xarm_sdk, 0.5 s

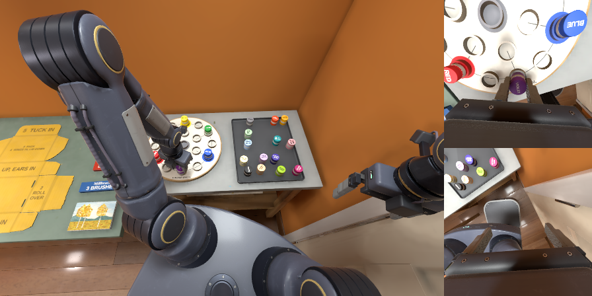R 261 -228 314, 0 0 -100, 0 -100 0, 110. L 275 303 55, 0 0 -100, -2 -100 0, 31. Base. Head 22 58. Camera 35 26 729, 49 20 -85, 38 -93 0
right.set_servo_cartesian([260.9, -228.4, 313.6, -179.9, 0.1, 0.0])
right.set_gripper_position(850)
left.set_servo_cartesian([274.7, 303.4, 55.0, -179.9, -0.1, -1.1])
left.set_gripper_position(237)
base.move(0.0, 0.0, 0.0)
head.move(22.1, 58.1)

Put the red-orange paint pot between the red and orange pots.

right.set_servo_cartesian([261.3, -228.4, 313.5, -179.9, 0.1, 0.0])
left.set_servo_cartesian([275.6, 303.4, 46.5, -179.9, -0.1, -1.1])
left.set_gripper_position(337)
base.move(-0.2, 0.0, 0.0)
